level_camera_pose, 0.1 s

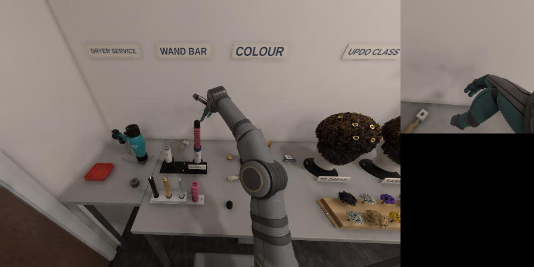R 23 337 626, -42 89 20, 46 2 89, 52, tips 12 7 105, 18 71 106, 3 72 106. Base. Camera 576, 0 58 82, 100 0 0
R506584406458589520546502589052t500500500i500500500m500500500 B500500500

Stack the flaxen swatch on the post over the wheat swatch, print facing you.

B500549499
